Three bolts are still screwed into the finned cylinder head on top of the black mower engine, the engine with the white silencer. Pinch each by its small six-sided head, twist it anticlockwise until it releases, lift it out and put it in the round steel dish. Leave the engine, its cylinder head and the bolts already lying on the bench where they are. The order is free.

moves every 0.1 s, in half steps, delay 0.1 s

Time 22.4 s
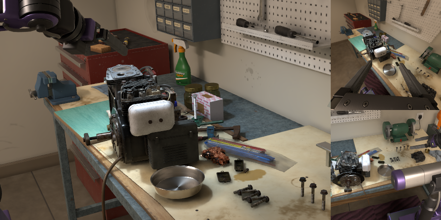C520 R463560515530551581594498466080e358537458

hold
R500494500
R500480500e500482500
R500466500e500464500
R500458500e500456500
R500464500e500458500
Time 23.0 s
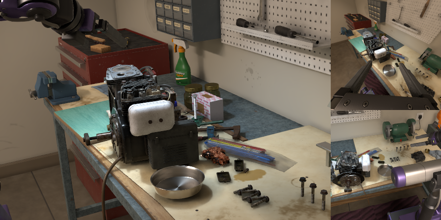C520 R463554515530551581594498466080e358533458

R500476500e500470500
hold
hold
R500498500
hold
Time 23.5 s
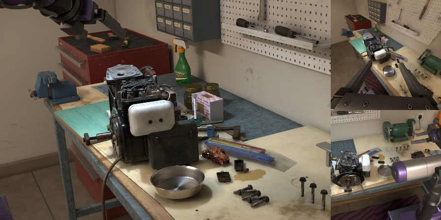C520 R463550515530551581594498466080e358527458

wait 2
R500500502
R498502504502496500500
R495504508504494502500
R495504512504492502500
R495504516504490502500e517496487
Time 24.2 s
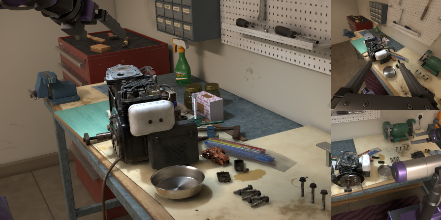C520 R463551516528550582595499468080e358527458

R493506517506486504500e524496482
R490508519508484505500e525496484
R488508523508482505500e527494486
R486508527510480505500e531492487
R486508529512478505500e535492485
